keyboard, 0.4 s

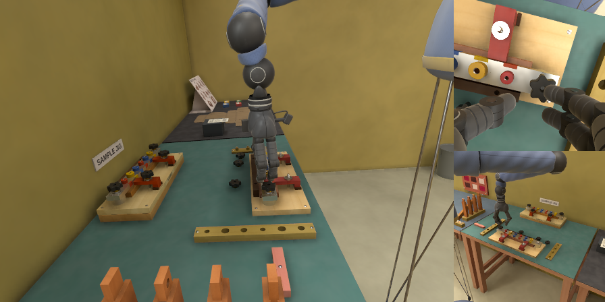R 72 316 641, 0 100 1, 11 1 -99, 33, tips 0 -28 176, 15 27 178, -15 27 177. Camera 426, -3 36 93, 100 9 0

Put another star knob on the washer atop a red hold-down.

> a50 f9 w70 e3 z3 thumb 0 -1 0 index 0 3 0
